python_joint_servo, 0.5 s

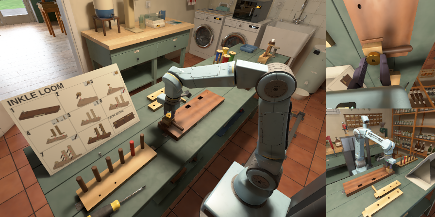R joints -3 14 17 97 -29 83 -97, 485 128 82, -2 -1 -100, -100 -8 2, 30. Torso joints 276. Camera 140 576 601, 51 -57 -65, -72 -70 5
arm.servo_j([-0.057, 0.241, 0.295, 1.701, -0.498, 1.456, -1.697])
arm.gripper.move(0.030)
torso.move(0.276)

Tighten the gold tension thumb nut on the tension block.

arm.servo_j([-0.192, 0.259, 0.158, 1.669, -0.471, 1.465, -0.712])
arm.gripper.move(0.000)
